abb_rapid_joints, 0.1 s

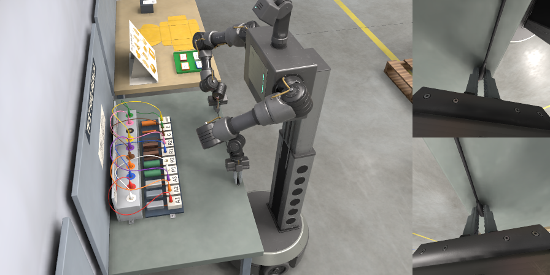R joints 50 55 -123 111 -59 -57 -114, 189 -481 16, -3 -43 -90, 100 -6 0, 12. L joints 62 -12 -137 102 -73 -28 -60, 231 109 15, 2 29 -96, -100 8 0, 12. Torso joints 911. Base. Camera 655 1317 1494, -16 -71 -68, -97 23 -2
T_ROB_R: MoveAbsJ [49.5,55.0,-123.3,111.5,-59.2,-56.8,-113.7], vmax, fine, tool0;
T_ROB_R: g_MoveTo 12.2;
T_ROB_L: MoveAbsJ [61.5,-11.8,-137.2,101.9,-72.8,-28.0,-60.4], vmax, fine, tool0;
T_ROB_L: g_MoveTo 12.2;
Set_torso [910.8];
Set_base [0.0,0.0,0.0];

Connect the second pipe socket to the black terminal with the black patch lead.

T_ROB_R: MoveAbsJ [50.8,55.0,-122.7,114.2,-64.5,-56.7,-108.3], vmax, fine, tool0;
T_ROB_R: g_MoveTo 0.2;
T_ROB_L: MoveAbsJ [62.6,-11.9,-136.1,104.1,-73.8,-27.6,-58.4], vmax, fine, tool0;
T_ROB_L: g_MoveTo 0.2;
